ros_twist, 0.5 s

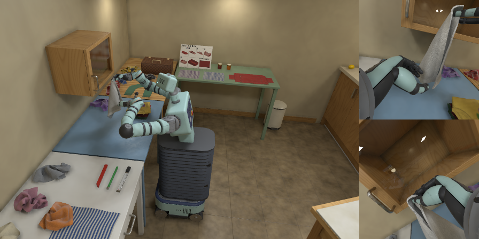R 576 -61 428, 49 86 -12, 87 -49 0, 0, tips 13 34 105, 18 42 105, 3 40 106. L 479 18 274, 23 -81 -54, -96 -27 0, 28, tips 12 -19 104, 18 -59 105, 4 -59 105. Base. Camera -67 1661 1227, 6 -84 -54, -99 -10 5

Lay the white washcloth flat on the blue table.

right_twist: {linear: {x: 0.003, y: -0.001, z: 0.005}, angular: {x: 0.00, y: 0.00, z: 0.00}}
right_gripper: {position: 0.000}
right_thumb: {thumb_x: 0.000, thumb_y: 0.000, thumb_z: 0.000}
right_index: {index_x: 0.000, index_y: 0.000, index_z: 0.000}
right_middle: {middle_x: 0.000, middle_y: 0.000, middle_z: 0.000}
left_twist: {linear: {x: 0.000, y: -0.012, z: -0.008}, angular: {x: -0.03, y: -0.01, z: 0.03}}
left_gripper: {position: 0.028}
left_thumb: {thumb_x: 0.000, thumb_y: 0.000, thumb_z: 0.000}
left_index: {index_x: 0.000, index_y: 0.000, index_z: 0.000}
left_middle: {middle_x: 0.000, middle_y: 0.000, middle_z: 0.000}
cmd_vel: {linear: {x: 0.000, y: 0.000}, angular: {z: 0.000}}
